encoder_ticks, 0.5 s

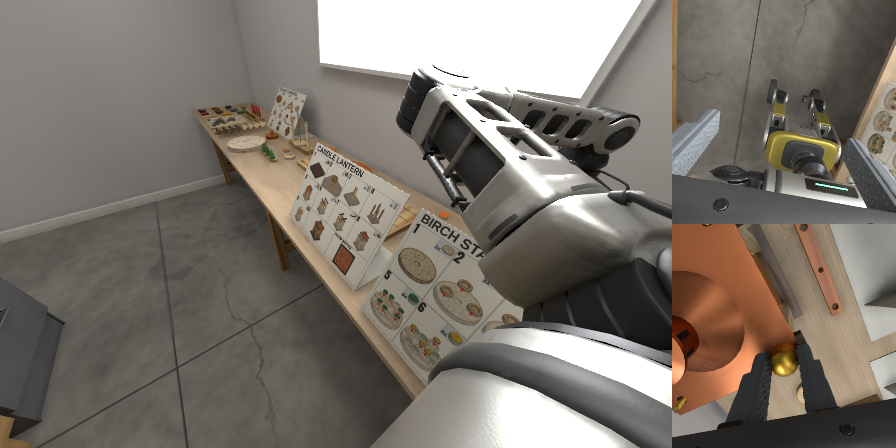R joints 103 22 92 102 80 81 71, 172 -603 1048, 0 0 -100, 24 97 0, 25. L joints 157 31 -107 83 146 -115 57, 305 152 1414, 0 0 -100, 0 -100 0, 110. Torso joints 488. Base. Head -35 40. Camera 110 -49 1371, 63 -44 -64, -57 -82 0
3217,2302,3099,3208,2957,2964,2855,25,3839,2398,829,2997,3709,736,2695,110,488,0,0,2048,1651,2502

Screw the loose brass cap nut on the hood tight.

3176,2301,3083,3208,2988,3002,3538,0,3839,2398,828,2997,3709,736,2695,110,488,0,0,2048,1651,2502
